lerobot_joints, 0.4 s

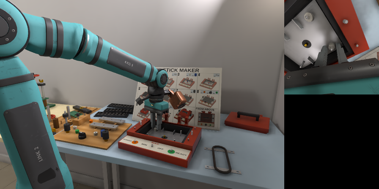R joints 37 -13 126 0 68 4, 409 -258 29, 0 0 -100, 65 76 0, 25. Camera -349 -310 368, 96 14 -24, 14 -99 -2
{"j1.pos": 36.5, "j2.pos": -13.2, "j3.pos": 125.6, "j4.pos": 0.0, "j5.pos": 67.7, "j6.pos": 4.2, "grip.pos": 23}

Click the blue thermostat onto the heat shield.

{"j1.pos": 31.7, "j2.pos": -19.0, "j3.pos": 123.6, "j4.pos": 0.1, "j5.pos": 75.6, "j6.pos": 24.9, "grip.pos": 23}
